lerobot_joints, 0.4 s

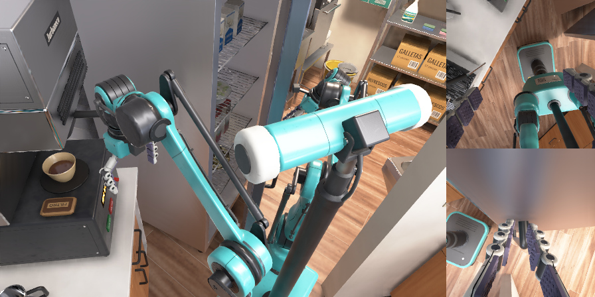R joints 71 -10 85 29 87 -85, 272 -493 1356, 48 11 -87, 23 -97 0, 21. L joints -7 3 53 0 90 7, 407 132 1493, 0 0 -100, 0 -100 0, 116. Torso joints 254. Camera -58 427 2136, 39 -58 -71, -79 -60 6
{"right_j1.pos": 71.0, "right_j2.pos": -10.1, "right_j3.pos": 84.6, "right_j4.pos": 29.3, "right_j5.pos": 87.1, "right_j6.pos": -85.0, "right_grip.pos": 18, "left_j1.pos": -7.0, "left_j2.pos": 2.8, "left_j3.pos": 53.0, "left_j4.pos": -0.1, "left_j5.pos": 90.0, "left_j6.pos": 7.0, "left_grip.pos": 100, "t1.pos": 253.6}

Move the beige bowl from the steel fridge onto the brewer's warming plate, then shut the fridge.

{"right_j1.pos": 53.8, "right_j2.pos": -10.9, "right_j3.pos": 84.7, "right_j4.pos": 27.4, "right_j5.pos": 76.8, "right_j6.pos": -66.1, "right_grip.pos": 18, "left_j1.pos": -6.9, "left_j2.pos": 2.9, "left_j3.pos": 53.0, "left_j4.pos": -0.1, "left_j5.pos": 90.1, "left_j6.pos": 6.9, "left_grip.pos": 100, "t1.pos": 253.6}
